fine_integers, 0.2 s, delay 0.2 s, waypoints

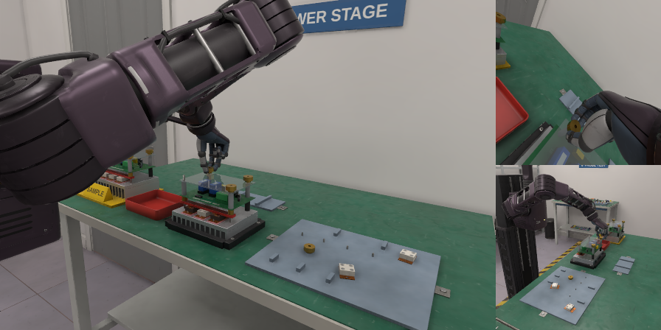R 519 37 125, 0 0 -100, 99 16 0, 14, tips 14 26 104, 20 53 104, 5 52 104, -8 33 51, -18 33 46. Base. Camera -59 -476 324, 80 55 -24, 57 -82 2
51881,3744,12503,20302,23965,-59,1391,1436,2587,10370,1962,5292,10446,472,5184,10391,-823,3349,5130,-1759,3326,4591,0,0,0

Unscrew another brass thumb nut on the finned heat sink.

51963,3669,12490,14108,28064,-73,0,1282,4293,9768,1855,4277,10135,473,4390,10086,-826,3354,4997,-1745,3324,4421,10,21,-1
